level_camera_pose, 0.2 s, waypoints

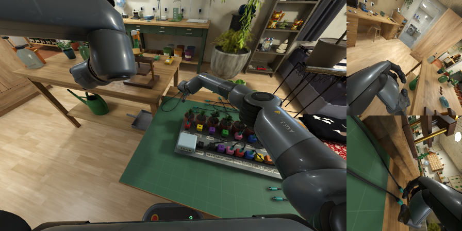R 88 507 695, 32 83 46, -66 -15 74, 5, tips 18 31 108, 25 62 109, 6 44 75, -13 40 67. L -254 182 371, -21 40 89, 90 -27 33, 5, tips 17 -31 108, 25 -61 109, 6 -44 75, -13 -40 66. Base. Head -1 47. Camera 526, 0 74 68, 100 0 0
R522627424532583546434485574005t500500500i500500500m500500500r500500500 L437545343479540589590473533005t500500500i500500500m500500500r500500500 B500500500 E500500

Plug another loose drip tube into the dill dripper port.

R521629424532583546434485573005 L436545343479540589590473533004i501500500
